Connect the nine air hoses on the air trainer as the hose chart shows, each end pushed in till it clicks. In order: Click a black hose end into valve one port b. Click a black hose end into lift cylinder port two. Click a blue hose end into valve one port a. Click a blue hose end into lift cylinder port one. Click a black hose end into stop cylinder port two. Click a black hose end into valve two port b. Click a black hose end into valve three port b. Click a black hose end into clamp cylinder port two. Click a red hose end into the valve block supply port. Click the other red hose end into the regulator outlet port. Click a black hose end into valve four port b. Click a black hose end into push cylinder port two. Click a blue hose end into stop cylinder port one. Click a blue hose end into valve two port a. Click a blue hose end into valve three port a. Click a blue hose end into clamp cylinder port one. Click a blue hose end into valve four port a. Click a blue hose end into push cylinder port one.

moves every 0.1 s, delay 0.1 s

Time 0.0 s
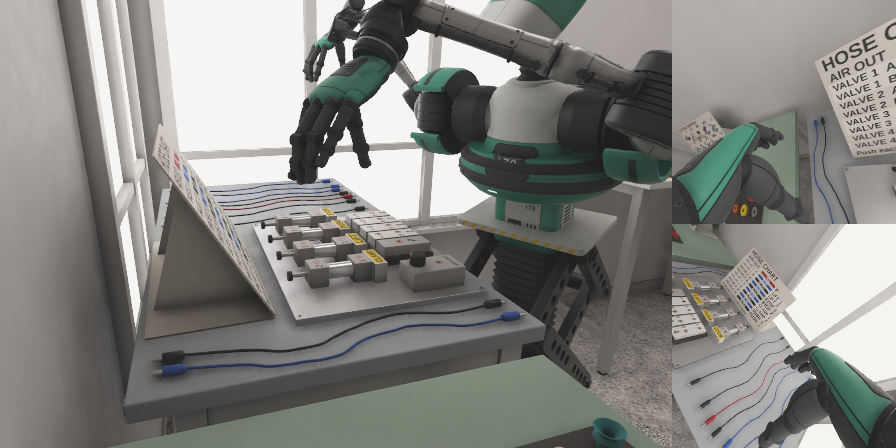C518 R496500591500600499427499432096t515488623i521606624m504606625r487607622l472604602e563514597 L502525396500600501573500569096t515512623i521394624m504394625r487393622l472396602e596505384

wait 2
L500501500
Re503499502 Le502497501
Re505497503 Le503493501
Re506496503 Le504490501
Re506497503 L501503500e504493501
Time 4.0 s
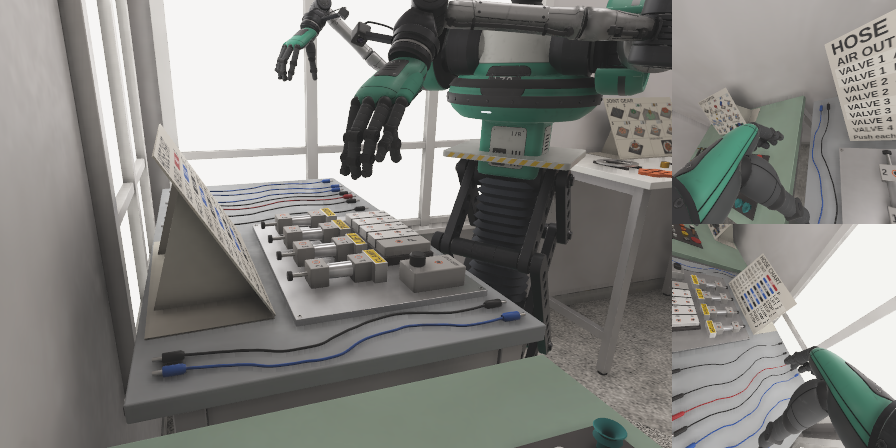C518 R472500597500600499443499418096t515488623i521606624m504606625r487607622l472604602e543504623 L517525408499600501557500582096t515512623i521394624m504394625r487393622l472396602e618484423

B477468537
B480471532
B483475528
B486481522
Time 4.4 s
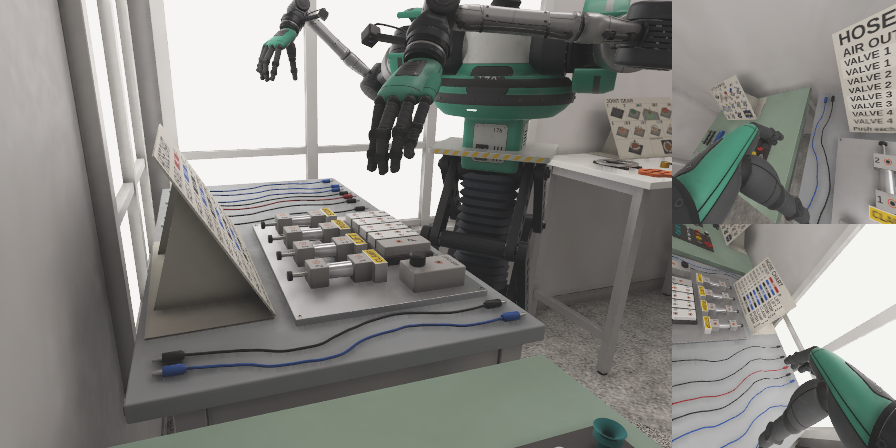C518 R459500598500600499451499413096t515488623i521606624m504606625r487607622l472604602e529504631 L524525414499600500548500588096t515512623i521394624m504394625r487393622l472396602e622484439

B489486516
B494492509
hold
hold
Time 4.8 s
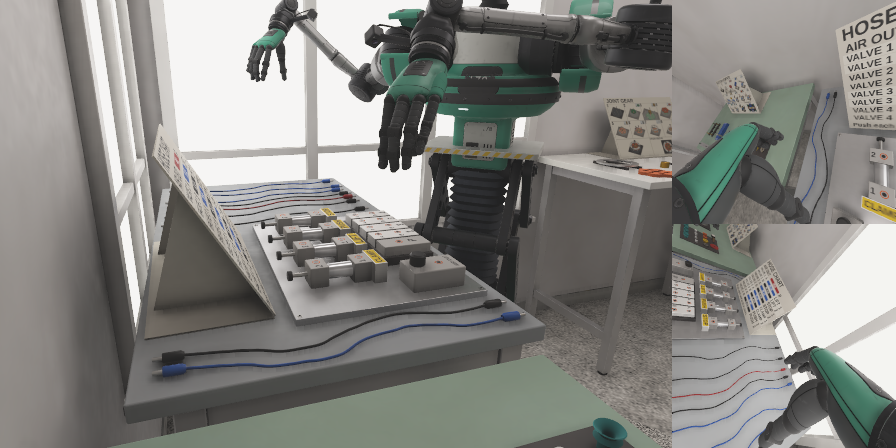C518 R454500598500600499455499411096t515488623i521606624m504606625r487607622l472604602e524504633 L526525417499600500544500590096t515512623i521394624m504394625r487393622l472396602e623484445

hold
hold
hold
hold
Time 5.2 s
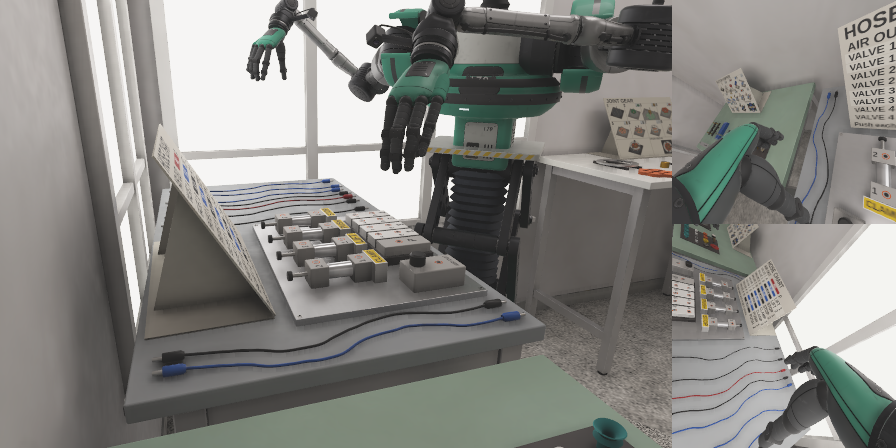C518 R454500597500600499455499411096t515488623i521606624m504606625r487607622l472604602e524504633 L526525416499600501544500590096t515512623i521394624m504394625r487393622l472396602e623484444

Li499500500m500505500r500501500
Li497500500m500529496r500518501l500505503
Li496500500m501553477r501547490l503533506
Li495500500m502553460r502563461l507560489
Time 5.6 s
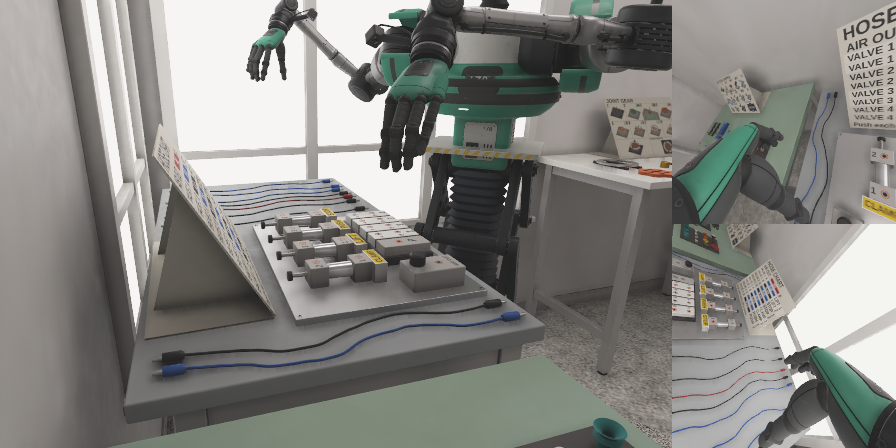C518 R454500598500600499455499411096t515488623i521606624m504606625r487607622l472604602e524504633 L526525417499600501544500590093t515512623i519394624m504413624r487404623l472399604e623484444

Lm502531455r502544450l507557460
Lm501511471r501518457l502530455
Lm500501489l500505471
Lm500501497r501501493l501499489
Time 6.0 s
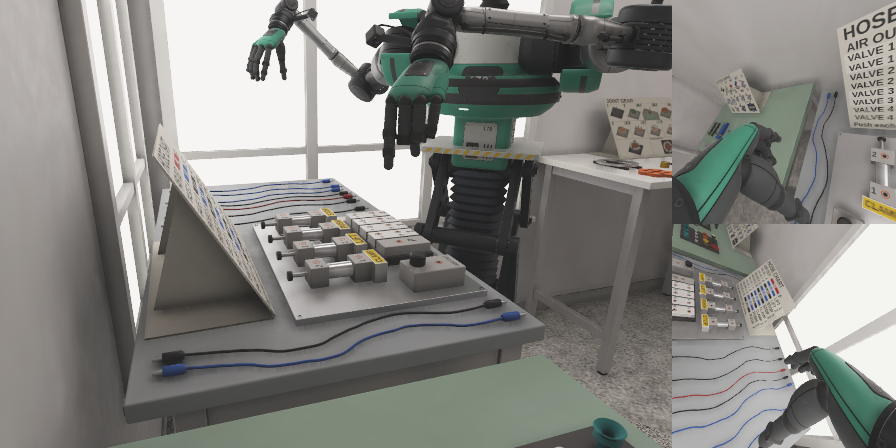C518 R454500598500600499455499411096t515488623i521606624m504606625r487607622l472604602e524504633 L526525417499600501544500590072t515512623i515395624m506456576r489459570l478462567e623484444

Lr501500498l501500496
Ri499500500m500496500 Ll501500498
Ri497500500m500476497r500484501l500495502 Ll500500498
Ri496500500m501449480r500456492l502471507 Ll500500499
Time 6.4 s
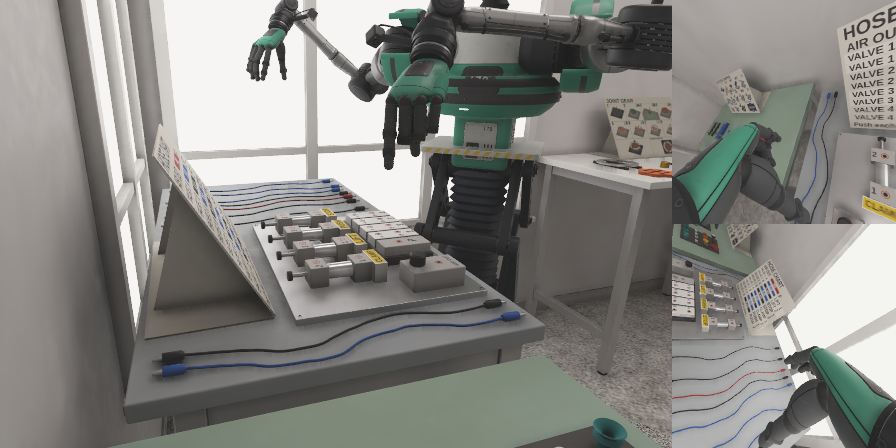C518 R454500598500600499455499411096t515488623i521606624m504604625r487606622l472604602e524504633 L526525417499600501544500590071t515512623i515395624m506457575r490460566l479461561e623484444

Ri495500500m502445456r502438465l506442491
Rm502466457r503452448l507442463
Rm501488473r502478457l505467455
Rr501497480l501493467
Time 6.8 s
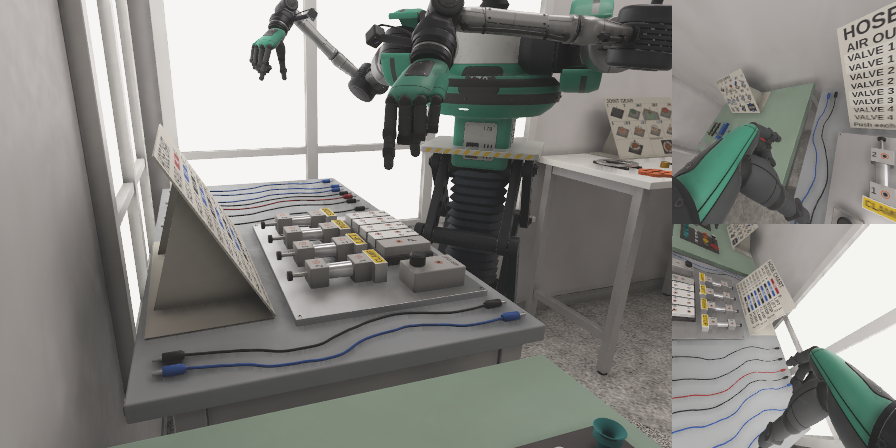C518 R454500598500600499455499411072t515488623i515605624m506545582r490540580l479540582e524504633 L526525417499600501544500590071t515512623i515395624m506457575r490460566l478461560e623484444

Rm500499495r500500495l500500489
Rr500500498l501500498 Lt500499500i500504501
Rr500500498l500500498 L505500499502498499500t500494502i500512502
Rr500500498 L513499499504495496500t500488501i500517501
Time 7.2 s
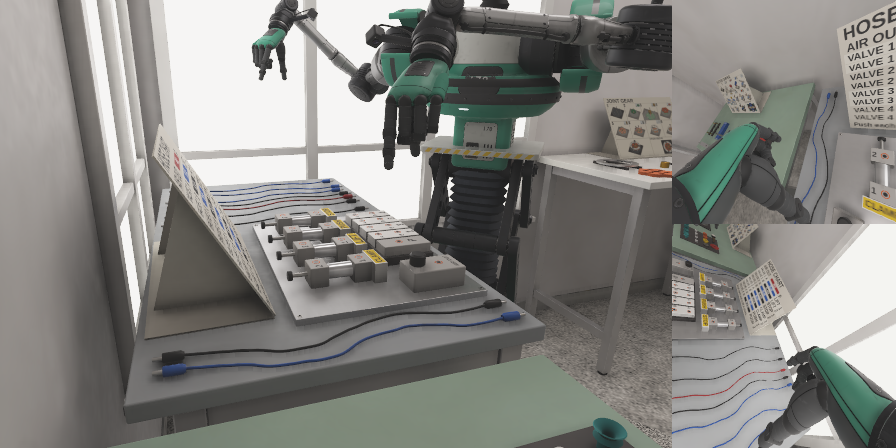C518 R454500598500600499455499411072t515488623i515605624m506544575r490539569l479538562e524504633 L526525417500600501544500590069t515511623i515397624m506457575r490460566l478461560e623484444

Rr500500498l500500498 L525501497507492493500t500485501i500514501
L536506497510489490500i500511500
Rr500501499 L543514497512485486500t500490500i500512500
L546521498514483482500t500488500i500511500
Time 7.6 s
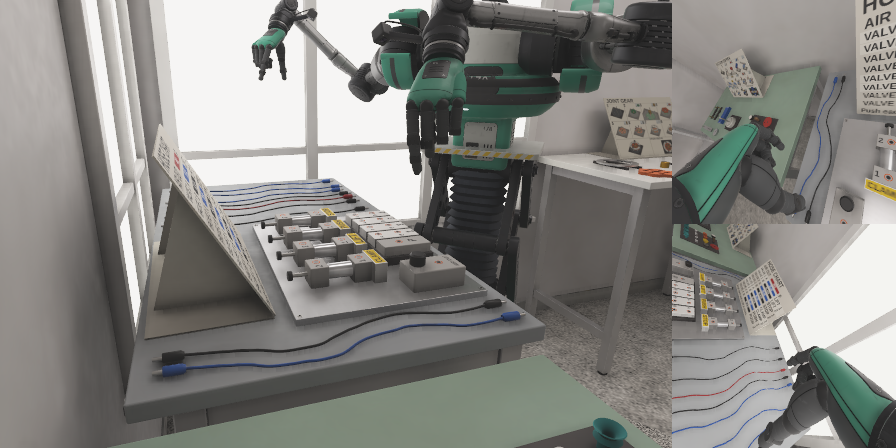C518 R454500598500600499455499411072t515488623i515605624m506544575r490539567l479539560e524504633 L538527416510599513531485594045t515496625i515415626m506457575r490460566l479461560e627484444

L544529499513483479500t500488500i500512500
L539535501512483476500t500490500i500511500
L533542503508484474500t500491500i500506500
L528547505503486473500t500491500i500504500e472508509
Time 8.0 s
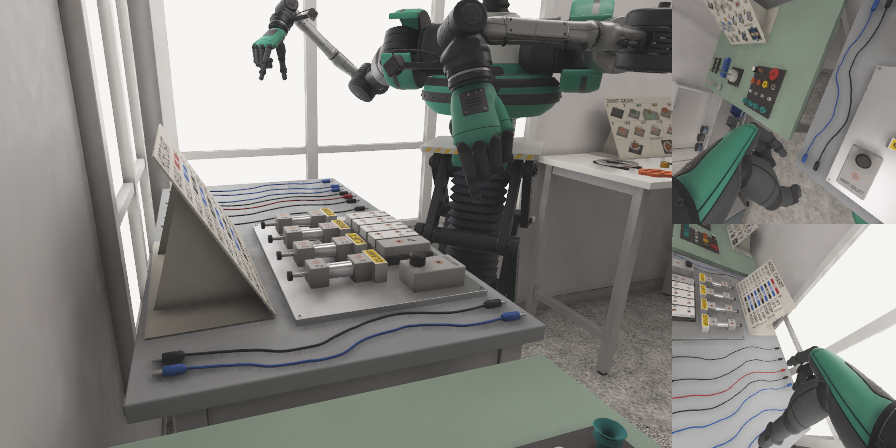C518 R454500598500600499455499411072t515488623i515605624m506544575r490540566l479539560e524504633 L557539417532588535500463593024t515483625i515430626m506457574r490460566l479461560e623487445

L521551506495488474500t500499499i500504499e465507512
L513552506487490476500t501487497i502517496m500500498r500500498l500500498e460516517
L506551507481493480500t500497500i500501500m500499500r499500500l501500500
L500545507477496484500t500492499i500505499m500500499r500500499l501500500
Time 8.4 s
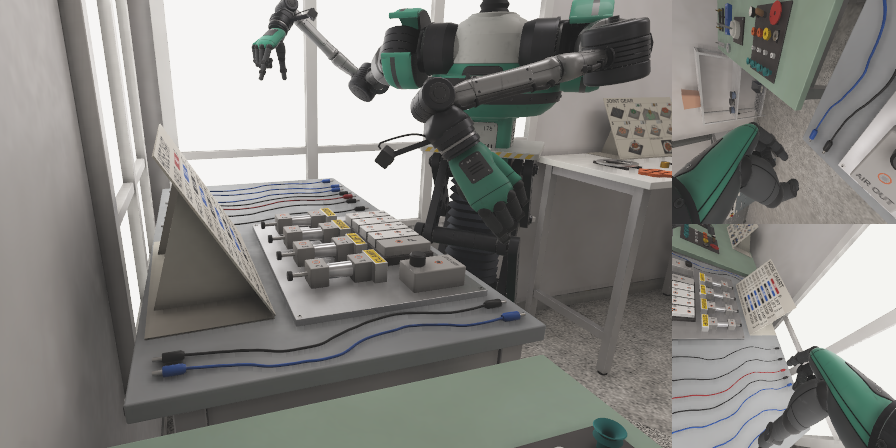C518 R454500598500600499455499411072t515488623i515605624m506544575r490540566l479539560e524504633 L565560419555576535472477593009t516473623i516440624m506457573r490460565l478461559e608494451

L498534505481499490500t499502501i498492502m500500501r500500501l500500501e477528520
L498523503490500496500i499495501e489522513
L500513501e498513506
L500506500e500507503
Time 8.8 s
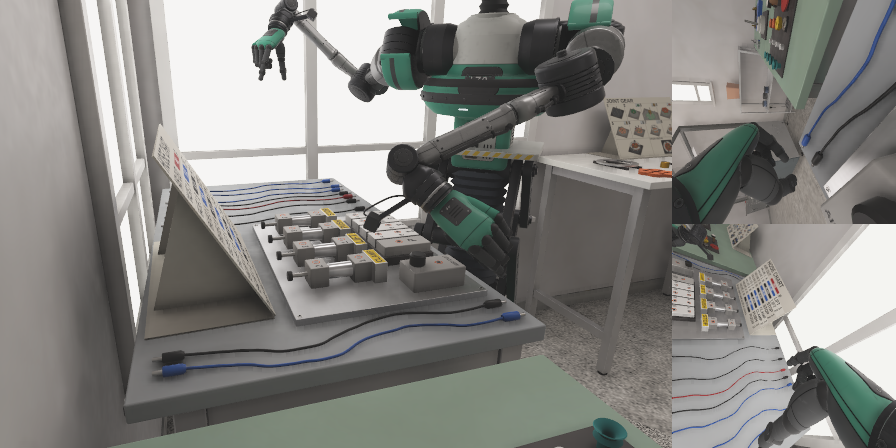C518 R454500598500600499455499411072t515488623i515605624m506544575r490540566l479539560e524504633 L565573421564574521468500595012t515473624i515434625m506457574r490460566l478461560e601503457

L500502500499501500500
L500501501
hold
hold
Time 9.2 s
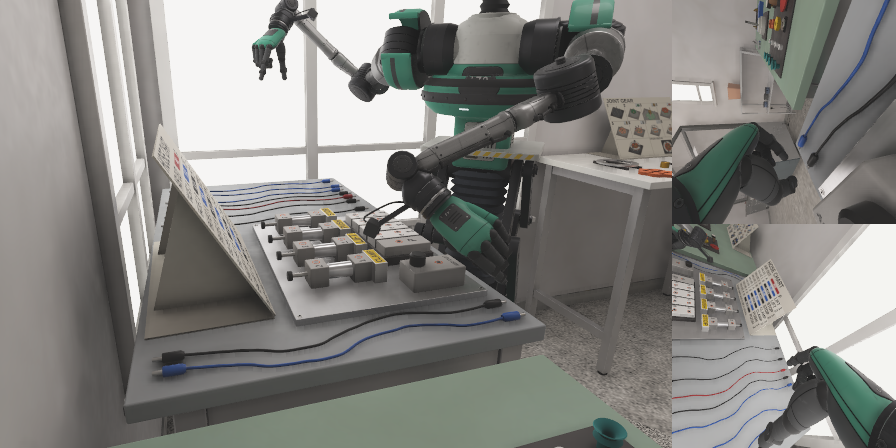C518 R454500598500600499455499411072t515488623i515605624m506544575r490540566l479539560e524504633 L565574421564574520469501595013t515474624i515433626m506457574r490460566l478461560e602504457

hold
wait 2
L500500500
L499505499
L498510498
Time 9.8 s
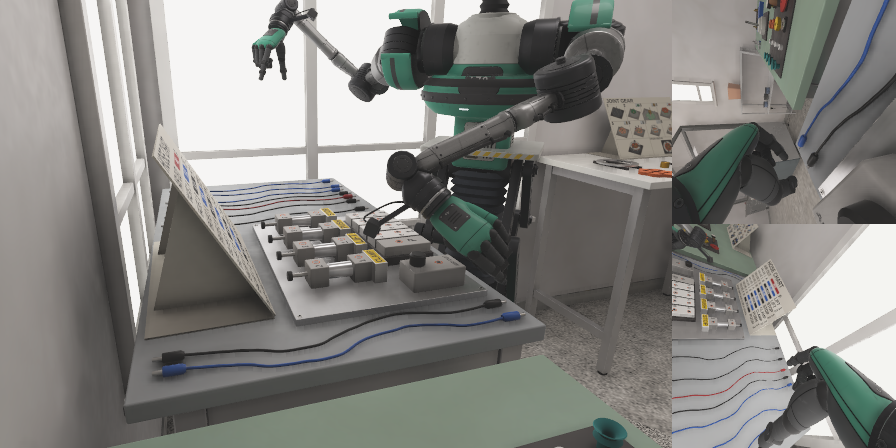C518 R454500598500600499455499411072t515488623i515605624m506544575r490540566l479539560e524504633 L565575421564574520469501595013t515474624i515433626m506457574r490460566l478461560e601504458

L497517498e493516512
L498521497500501500500e492520515
L499521498e492519516
L499517499
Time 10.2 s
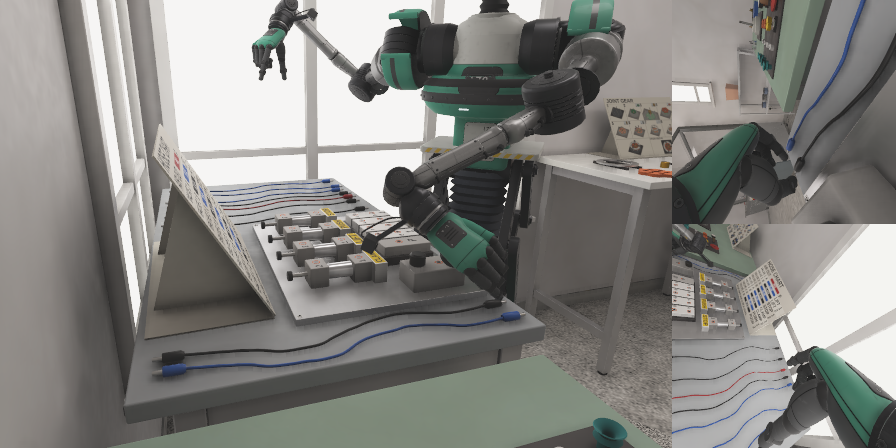C518 R454500598500600499455499411072t515488623i515605624m506544575r490540566l479539560e524504633 L564582419564574520469501595013t515474624i515433626m506457574r490460566l478461560e598511463

L500514500
L500510500
L500506500
hold
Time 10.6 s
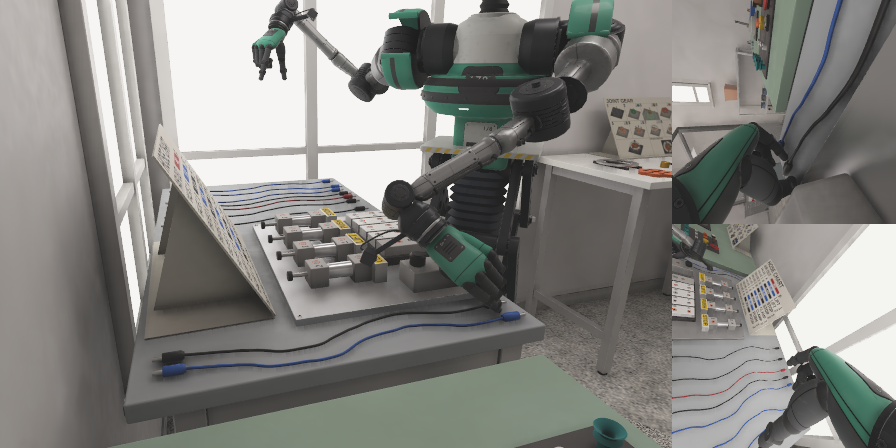C518 R454500598500600499455499411072t515488623i515605624m506544575r490540566l479539560e524504633 L564586419564574520469502595013t513473624i515433625m506457574r490460566l478461560e595513467

Lt502501501
hold
Lt502499501i500503500
L501505500t502495500i501506500
L501506500t502494500
Lt502493500i501507500
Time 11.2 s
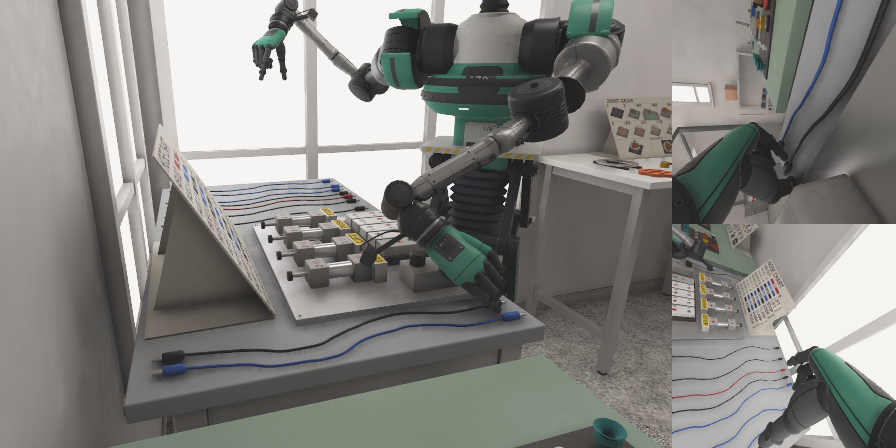C518 R454500598500600499455499411072t515488623i515605624m506544575r490540566l479539560e524504633 L564586419564574519469502595011t513472625i515435626m506457574r490460566l478461560e594513468

Lt502494500i501508500
Lt502494499i501509499
Lt502494500i502511499
Lt502495500i502512499
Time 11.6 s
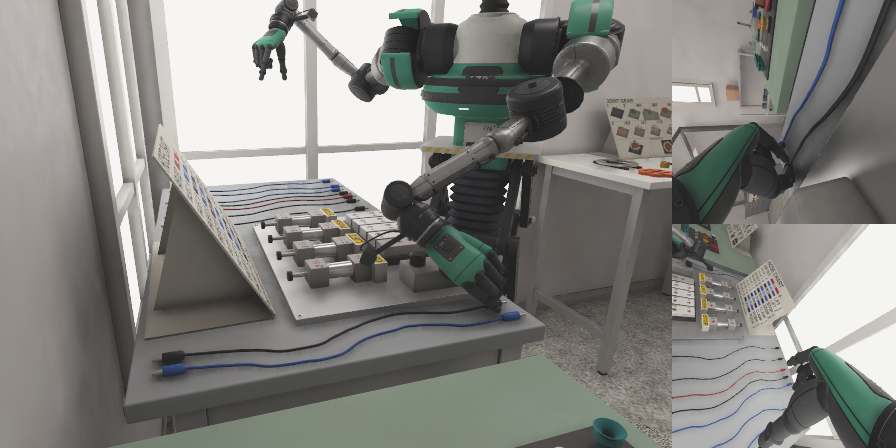C518 R454500598500600499455499411072t515488623i515605624m506544575r490540566l479539560e524504633 L564586419564574518470503595003t514465624i515437627m506457574r490460566l478461560e594513468

Lt501500500i501510499
Lt502496498i502512496m500500499r500500499l501500499
Lt503491496i503516494m500500497r500500497l501500498
Lt503486495i503518493l501500497
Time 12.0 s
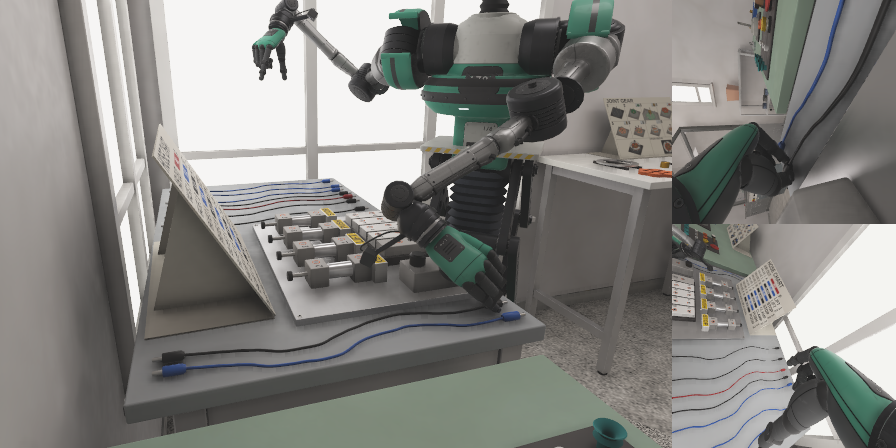C518 R454500598500600499455499411072t515488623i515605624m506544575r490540566l479539560e524504633 L564586419564574518469503595001t513465624i515440627m506457574r490460566l479461559e594513468

Lm500500497r500500497
Lt502487496i504521493m500500497r500500497l501500497
Lm500500497r500500497
hold
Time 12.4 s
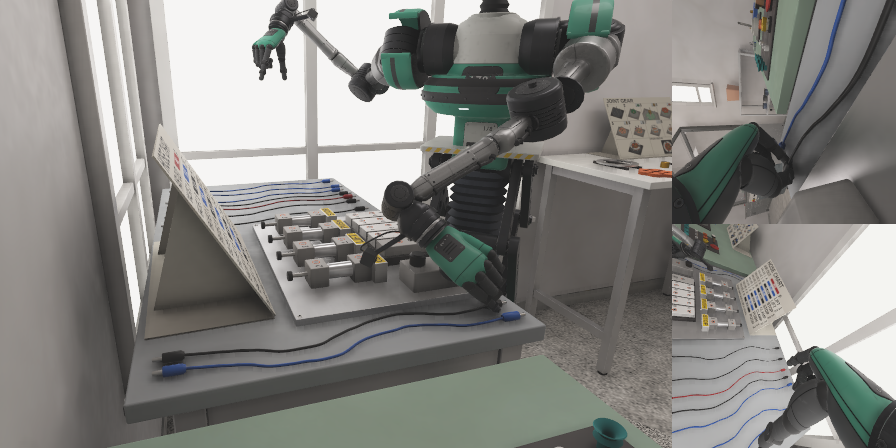C518 R454500598500600499455499411072t515488623i515605624m506544575r490540566l479539560e524504633 L564586419565574518470503595000t515463624i515439627m506456570r490460562l479461556e594513468

Lm500500497r500500497l500500498
hold
hold
Lm500500497r499499498l500499498
hold
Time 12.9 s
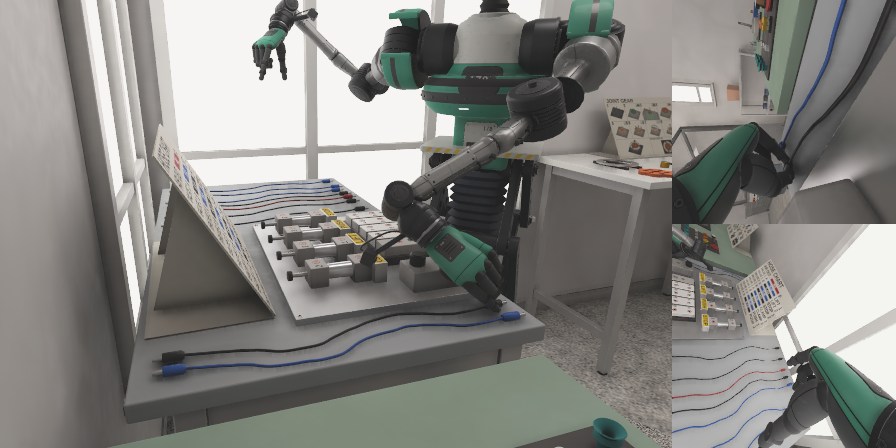C518 R454500598500600499455499411072t515488623i515605624m506544575r490540566l479539560e524504633 L564586419565574518470503595000t515463624i516439627m506456566r490460558l479461553e594513468

hold
Lm500499498r500499499l500499499
hold
hold
Lr500499499l500499500
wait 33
L501507503
L507505505t502484494i504524491r500499500
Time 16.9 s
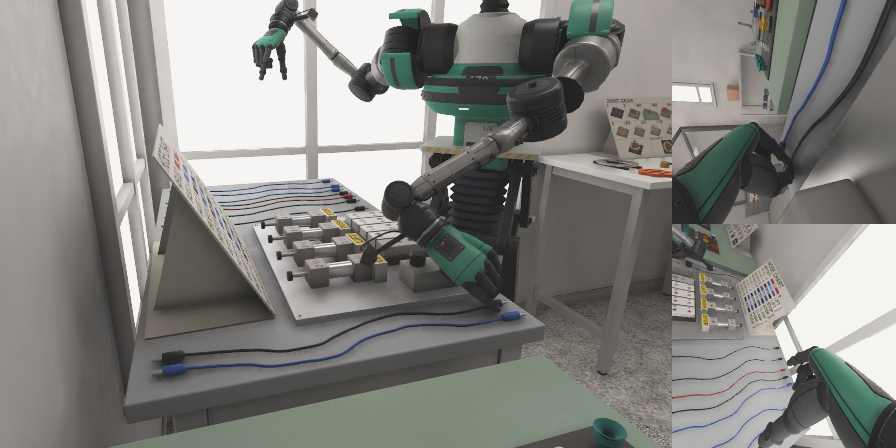C518 R454500598500600499455499411072t515488623i515605624m506544575r490540566l479539560e524504633 L564586419565574518470503595000t515463624i516439627m506455563r490458556l478458551e594513468

R500500498500499500500 L514503508t502483494i504525491
R500499498501498499500 L526499511
R501499497501498499500 L536494513
R502498495501497499500 L544484514502500502500e555481464
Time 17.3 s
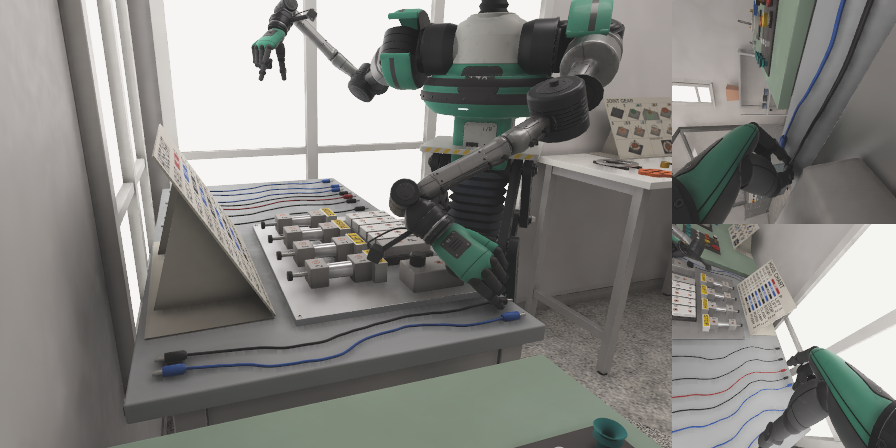C518 R454500597501600500457500410072t515488623i515605624m506544575r490540566l479539560e523503633 L571585422564574518470502595000t513464624i516441627m506455563r490457556l478458551e610512456

R503499494501495499500 L547479519503501504500e558473467
R504500490502494498500 L548477523504503506500e563475474
R506501483502492497500 L545476525505505509500
R510502471503488496500 L537472528506508514500
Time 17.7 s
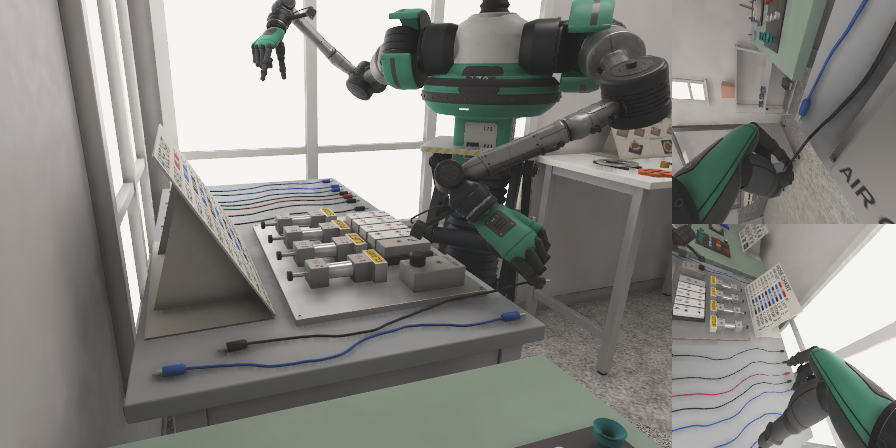C518 R455500594503600502463503407072t515488623i515605624m506544575r490540566l479539560e521502632 L589577430559579518474498597000t513464624i516441627m506455563r490457556l478458551e636502445

R514505461504485495500 L528471532507511518500
R517509454504484494500 L514473532508512520500
R519512452503484493500 L501477529508512521500
R519514451502484493500e480498492 L490480525507512520500
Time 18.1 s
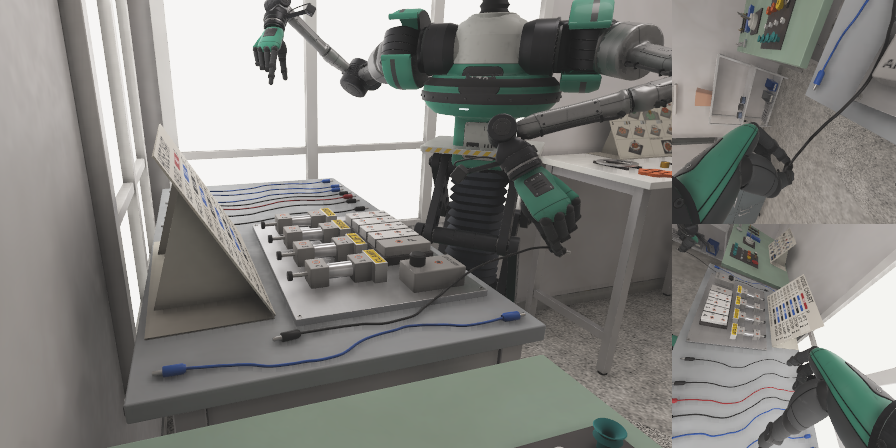C518 R462502578510599509484510402072t515488623i515605624m506544575r490540566l479539560e514500631 L597567442539590517492485599000t513464624i516441627m506455563r490457556l478458551e660495446

R519516451501485493500 L484483523507511519500
R519517452500486494500 L479486521507511518500
R520518453500486494500 L476488520506511518500
R521519453500487494500 L475489519506510517500
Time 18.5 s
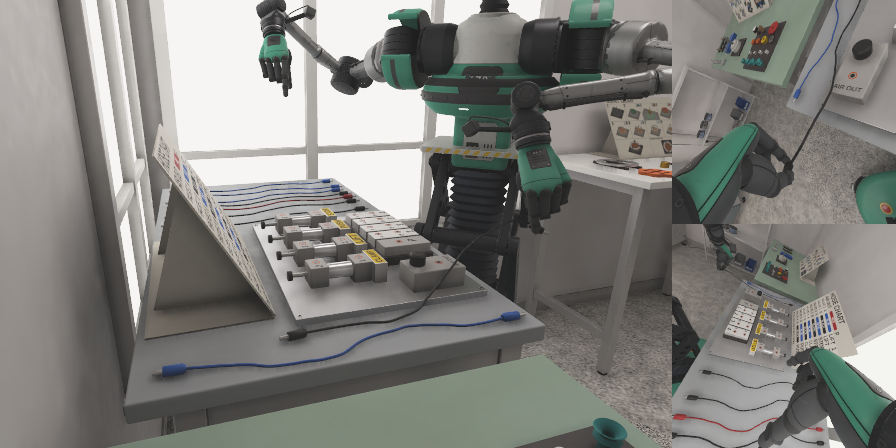C518 R470509558516598514507513401072t515488623i515605624m506544575r490540566l479539560e506498627 L589560452517596521514477596000t513464624i516441627m506455563r490457556l478458551e668493448

R521520454499488494500e477496486 L474490518506510517500t502481493
R521521454498489494500 L472491517506510517500
R520521455497489495500 L471492516505510517500
R521523455496490495500 L471493515505509517500
